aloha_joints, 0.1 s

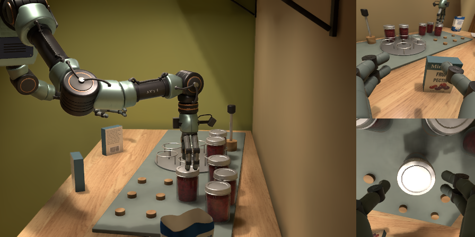R joints 7 48 86 47 -95 108, 443 -515 140, 0 0 -100, -35 -94 0, 78, tips 0 -49 145, 12 47 146, -12 47 146. L joints 15 19 56 -78 87 163, 511 176 144, 19 -97 -12, -98 -20 0, 79, tips 0 49 146, 12 -47 146, -12 -47 147. Torso joints 932. Base. Camera -283 -1656 587, 50 83 -23, 85 -52 -1
[0.263, 0.326, 0.972, -1.357, 1.527, 2.838, 0.63, 0.000, 0.049, 0.146, 0.012, -0.047, 0.146, -0.012, -0.047, 0.147, 0.129, 0.831, 1.498, 0.824, -1.653, 1.878, 0.62, 0.000, -0.049, 0.145, 0.012, 0.047, 0.146, -0.012, 0.047, 0.146, 0.932, 0.000, 0.000, 0.000]

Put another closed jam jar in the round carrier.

[0.264, 0.325, 0.972, -1.358, 1.527, 2.838, 0.63, 0.000, 0.049, 0.146, 0.012, -0.048, 0.146, -0.012, -0.048, 0.146, 0.125, 0.822, 1.490, 0.814, -1.643, 1.874, 0.62, 0.000, -0.049, 0.145, 0.012, 0.047, 0.146, -0.012, 0.047, 0.146, 0.932, 0.000, 0.000, 0.000]
